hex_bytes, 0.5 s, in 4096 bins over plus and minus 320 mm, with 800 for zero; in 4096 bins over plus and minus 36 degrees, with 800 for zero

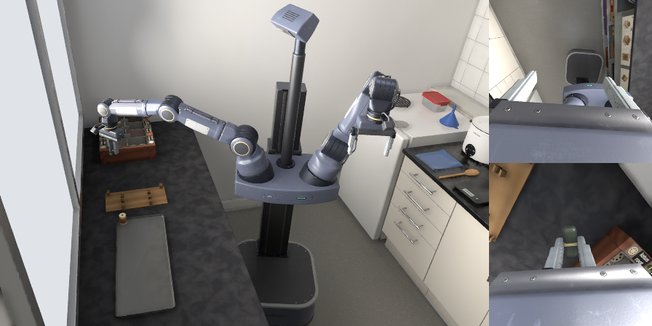R -566 1097 1702, 0 100 0, -88 0 48, 23. L 449 731 1193, 0 100 0, -100 0 2, 110. Base. Camera 1248, 3 56 83, 100 -5 0

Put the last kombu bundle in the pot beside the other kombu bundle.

8008017FF800800800CF47FF8018008008008000004AE6EF801
